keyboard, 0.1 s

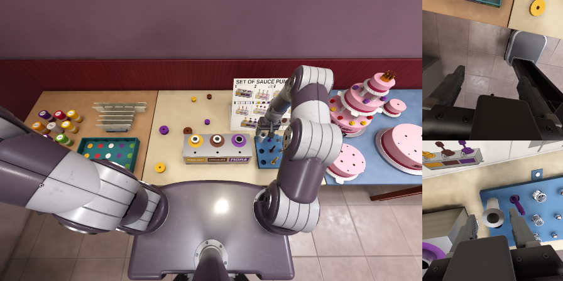R 280 781 457, 0 100 -1, 100 0 1, 57. L -414 565 134, 0 100 0, 100 0 1, 94. Base. Head 0 62. Camera 882, 0 88 47, 100 0 0

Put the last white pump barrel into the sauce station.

R> f1
